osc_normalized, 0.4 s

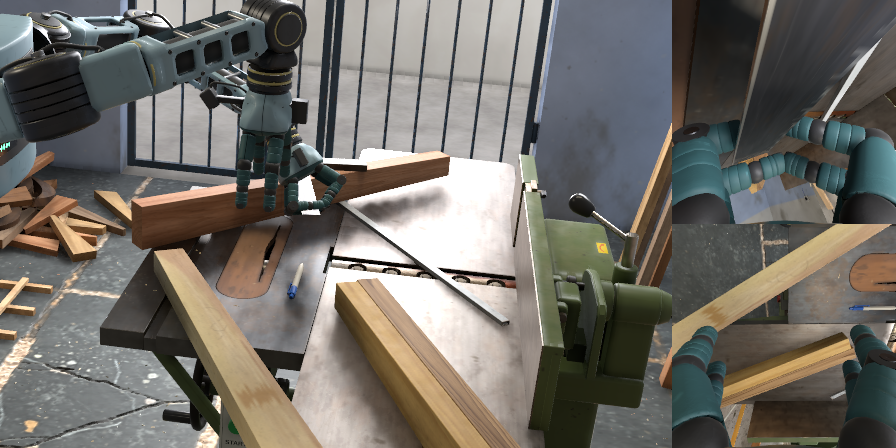R 528 -140 264, 0 0 -100, 0 100 0, 112, tips 19 -66 131, 19 66 131, -19 66 131, -19 -66 131. L 579 275 54, 59 -32 -74, 76 52 38, 0, tips 19 5 107, 19 -5 108, -19 -5 107, -19 5 108. Camera 744 -1552 818, -7 92 -39, 99 11 8

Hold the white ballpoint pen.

[0.002, 0.001, -0.001, 0.000, 0.000, 0.000, -1.00, 0.000, 0.000, 0.000, 0.000, 0.000, 0.000, 0.000, 0.000, 0.000, 0.000, 0.000, 0.000, -0.025, -0.017, 0.015, -0.014, -0.002, 0.002, 0.70, 0.000, 0.101, 0.037, 0.000, -0.120, 0.059, 0.000, -0.119, 0.053, 0.000, 0.122, 0.055]
